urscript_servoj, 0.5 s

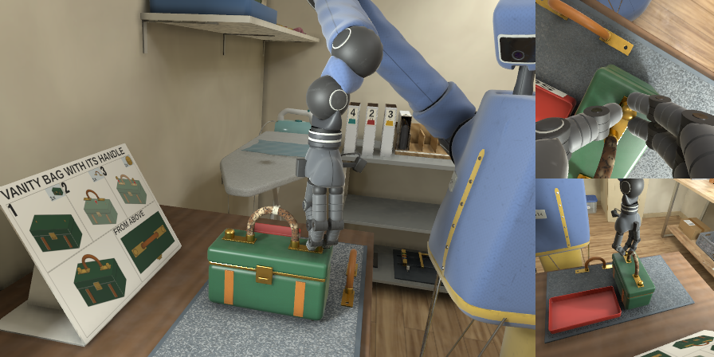R joints 132 -3 -101 112 -60 34 102, 482 257 163, -1 0 -100, -32 95 1, 5, tips 0 -14 175, 15 12 177, -15 14 177. Torso joints 489. Camera 497 1051 496, 10 -96 -27, -99 -12 5
servoj([2.3046, -0.0598, -1.7638, 1.9485, -1.0428, 0.5874, 1.7776])
rq_move(247)
set_thumb([0.000, -0.014, 0.175])
set_index([0.015, 0.012, 0.177])
set_middle([-0.015, 0.014, 0.177])
set_torso([0.489])

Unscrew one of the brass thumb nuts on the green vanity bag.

servoj([2.3413, -0.0670, -1.7984, 1.9520, -0.9855, 0.5983, 1.3603])
rq_move(243)
set_thumb([0.000, -0.016, 0.176])
set_index([0.015, 0.013, 0.177])
set_middle([-0.015, 0.016, 0.177])
